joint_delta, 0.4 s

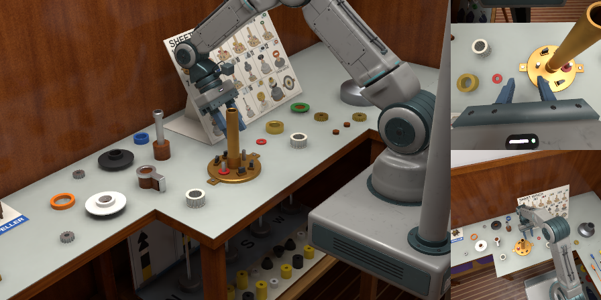R joints -3 41 8 90 -2 83 6, 494 76 67, -56 -5 -83, -11 99 1, 45. Torso joints 492. Base. Camera -462 1132 806, 60 -64 -49, -74 -67 -4

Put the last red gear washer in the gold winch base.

R558464469554571451557500 B500500500
